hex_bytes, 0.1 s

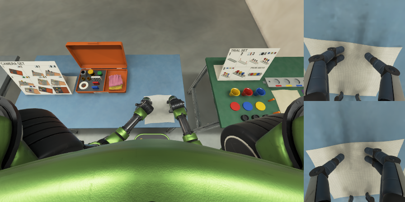R 159 929 305, 0 100 -3, 3 -3 -100, 49, tips 0 -33 146, 12 32 146, -12 32 146. L -40 929 296, 0 100 -1, -6 1 100, 49, tips 0 34 145, 12 -32 147, -12 -32 147. Base. Head 0 69. Camera 953, 0 93 36, 100 0 0

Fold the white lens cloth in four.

7FA7FA8148008008009D88008008008008008008008008008017FA8128008008009B2800800800800800800800800800800800800800800
